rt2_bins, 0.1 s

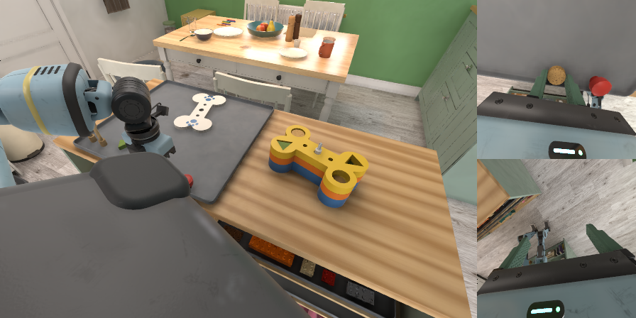R 383 -360 230, 1 0 -100, 0 -100 0, 110. L 273 474 28, 0 -1 -100, 30 -95 1, 35. Base. Head 46 46. Camera 156 58 464, 49 50 -72, 72 -70 0

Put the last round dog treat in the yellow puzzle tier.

0 128 128 128 128 128 128 0 129 127 134 128 128 128 179 128 128 128 128 128
